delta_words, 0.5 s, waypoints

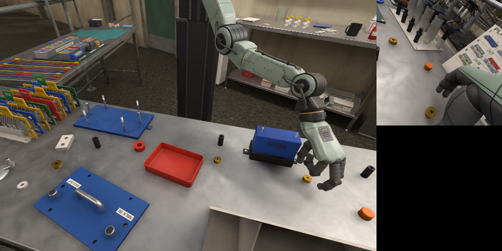R 394 466 378, 0 100 0, 26 0 -96, 78, tips 19 7 149, 31 104 150, 8 105 150, -13 49 79. Camera 518, 1 62 79, 100 -2 0

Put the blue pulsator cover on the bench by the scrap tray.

R left 6 up 91 away 6 cw 2t500500500i500499500m500499500r500500500
